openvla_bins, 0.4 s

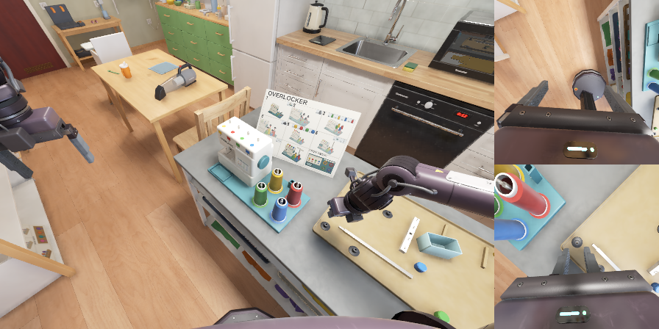R 299 165 666, -3 46 89, 99 -8 7, 28. L -421 -1 443, 1 69 72, 92 -28 26, 110. Base. Head -6 48. Camera 729, 0 -66 -75

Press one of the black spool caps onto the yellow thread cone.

175 180 117 124 158 162 64 128 128 128 128 128 128 255 128 128 128 128 128
